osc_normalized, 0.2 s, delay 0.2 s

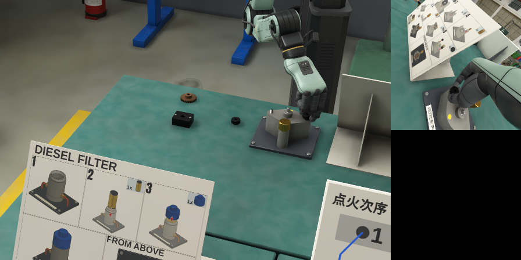R -29 400 93, -1 2 -100, -44 90 2, 11, tips 19 36 149, 21 77 150, 8 54 84, -13 50 74. Base. Camera 312 1957 1099, -1 -82 -57, -100 0 2

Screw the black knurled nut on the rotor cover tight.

[0.000, 0.000, 0.000, 0.000, 0.000, 0.000, 0.74, -0.065, 0.021, 0.002, 0.060, -0.020, 0.000, 0.000, 0.000, 0.000, 0.000, 0.000, 0.000, 0.000, 0.000, 0.000]
